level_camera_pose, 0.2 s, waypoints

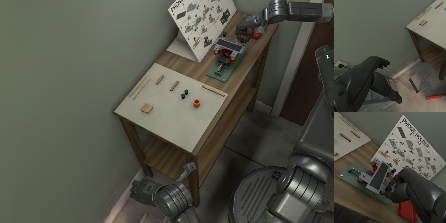R 237 984 1000, -5 100 4, -84 -6 55, 4, tips 15 33 125, 16 59 126, 6 43 74, -10 41 65, -22 40 59. L -137 938 295, 0 100 0, 82 0 -57, 96, tips 15 12 123, 21 -106 124, 4 -106 125, -13 -107 122, -28 -104 102. Base. Camera 1926, -9 84 54, 99 10 0
R559746500495600504416494555004t500500500i500500500m500500500r500500500l500500500 L466735324500600500582500443096t500500500i500500500m500500500r500500500l500500500 B500500500

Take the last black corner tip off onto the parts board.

R559746500495600504416494555000t501517494i504476491m500500497r500500497l501500497
